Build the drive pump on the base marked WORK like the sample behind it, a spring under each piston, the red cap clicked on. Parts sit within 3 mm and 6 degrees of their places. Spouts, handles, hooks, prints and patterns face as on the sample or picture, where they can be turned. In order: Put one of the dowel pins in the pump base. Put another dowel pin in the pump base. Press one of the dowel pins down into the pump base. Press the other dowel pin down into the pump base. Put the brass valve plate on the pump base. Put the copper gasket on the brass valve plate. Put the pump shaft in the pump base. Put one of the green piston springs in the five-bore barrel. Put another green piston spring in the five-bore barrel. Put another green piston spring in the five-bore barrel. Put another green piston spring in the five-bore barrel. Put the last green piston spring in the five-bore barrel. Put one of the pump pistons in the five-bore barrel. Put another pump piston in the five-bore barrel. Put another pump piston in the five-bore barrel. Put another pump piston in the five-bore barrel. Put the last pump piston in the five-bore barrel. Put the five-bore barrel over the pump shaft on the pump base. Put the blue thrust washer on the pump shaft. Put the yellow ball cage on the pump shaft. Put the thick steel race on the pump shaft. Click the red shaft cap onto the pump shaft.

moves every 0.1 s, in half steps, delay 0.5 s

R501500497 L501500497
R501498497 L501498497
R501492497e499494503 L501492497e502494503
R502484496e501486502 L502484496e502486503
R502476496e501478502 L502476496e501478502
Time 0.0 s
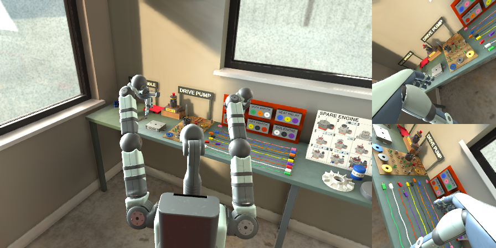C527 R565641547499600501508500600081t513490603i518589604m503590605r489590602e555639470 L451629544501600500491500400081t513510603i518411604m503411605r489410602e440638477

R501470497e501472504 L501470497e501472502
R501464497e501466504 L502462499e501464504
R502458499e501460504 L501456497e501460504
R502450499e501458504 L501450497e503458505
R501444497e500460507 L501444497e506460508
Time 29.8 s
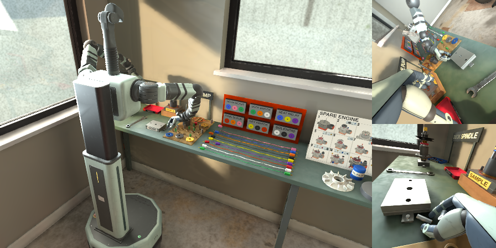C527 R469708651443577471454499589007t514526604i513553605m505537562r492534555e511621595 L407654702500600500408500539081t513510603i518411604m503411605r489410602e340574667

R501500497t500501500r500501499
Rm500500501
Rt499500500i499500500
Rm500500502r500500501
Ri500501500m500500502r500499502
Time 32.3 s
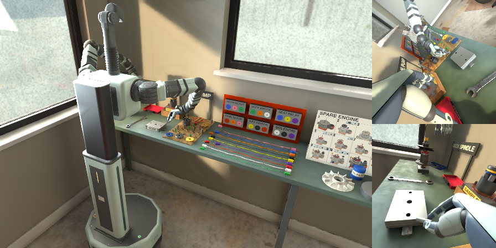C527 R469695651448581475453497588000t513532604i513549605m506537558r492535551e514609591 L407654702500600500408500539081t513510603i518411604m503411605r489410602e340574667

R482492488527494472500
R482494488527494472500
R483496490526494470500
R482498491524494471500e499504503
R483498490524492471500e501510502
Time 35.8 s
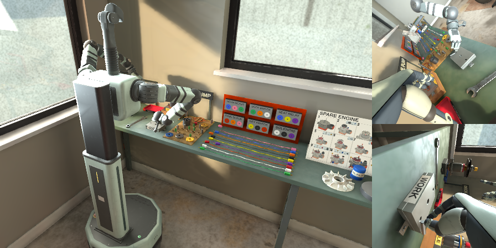C527 R454699645541572556426490566000t513536603i514545604m506538554r492536548e509629595 L407654702500600500408500539081t513510603i518411604m503411605r489410602e341574667

Rt501510497i502490497m500500497r500500497
Rt500507498i501494498
Rt500505499i500495499
Rt500499499i499501499m500500501r500500501
Rt501492499i499509500m500500502r500500502
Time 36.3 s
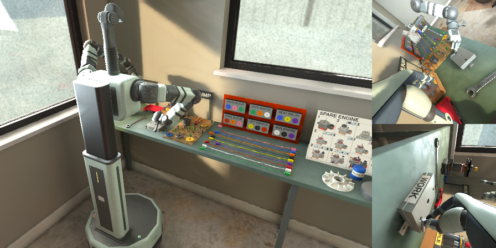C527 R454699645541572556426490566000t513535605i514545606m505537562r492534556e509629595 L407654702500600500408500539081t513510603i518411604m503411605r489410602e341574667

Rt500489500i499510500m500500503r500500502
Ri499509500
Rt500495500r500500501
hold
hold
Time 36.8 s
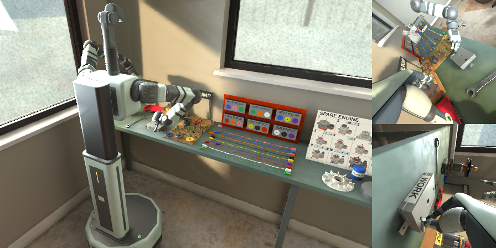C527 R454699645541572556426490566000t512535605i514544606m505537560r492534553e509629595 L407654702500600500408500539081t513510603i518411604m503411605r489410602e341574667

R499500503496502501500
R503502515488508503500
R505504521481514504500
R505510518481516504500
R507512510484514501500
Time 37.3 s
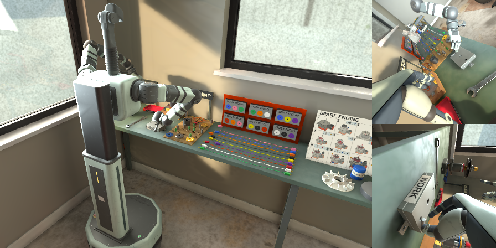C527 R454699645541572556426490566008t512525604i513554605m505537563r492534555e509629595 L407654702500600500408500539081t513510603i518411604m503411605r489410602e341574667

hold
hold
R499500496498500501500
L501498497
hold
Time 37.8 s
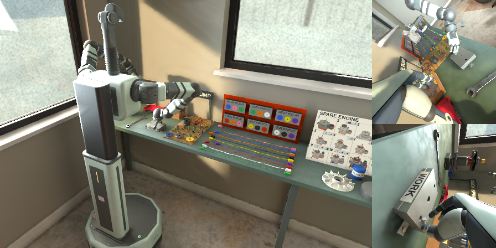C527 R455700649543578545431496573008t513525604i513554605m505537563r492534556e508619599 L407654702500600500408500539081t513510603i518411604m503411605r489410602e341574667

hold
R499502496
hold
hold
R499502496
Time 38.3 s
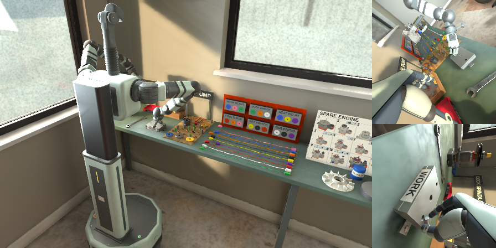C527 R455701649544581540434499575009t513525604i513554605m505537563r492534556e508618600 L407654702500600500408500539081t513510603i518411604m503411605r489410602e341574667

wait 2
R499500496t500503500i500497500
R501498497t500505500i500496500
hold
Rt500504500i501495500
Rt500504500i501496500
Rt500504500i501495500
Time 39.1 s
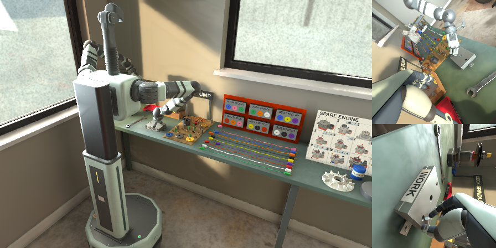C527 R455702649544581540434499575009t513525604i513555605m505537563r492534556e508618600 L407654702500600500408500539081t513510603i518411604m503411605r489410602e341574667

Rt500501500
Rt500502499i500495498m500500499r500500499
Rt500503499m500500497r500500498
Rt501506499i501495499
R501498497m500500497r500500498
